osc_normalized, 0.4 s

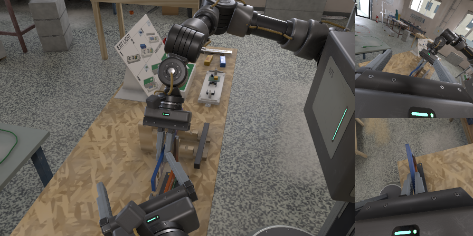R 533 137 1052, 4 60 -80, 100 -8 0, 7. L 531 330 1205, 50 -86 -7, -84 -50 19, 110. Base. Camera 417 625 1570, 12 -77 -62, -99 -15 -1

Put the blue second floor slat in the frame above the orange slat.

[0.002, -0.002, -0.120, 0.000, 0.000, 0.000, 1.00, 0.000, 0.000, 0.000, 0.000, 0.000, 0.000, -1.00, 0.000, 0.000, 0.000]
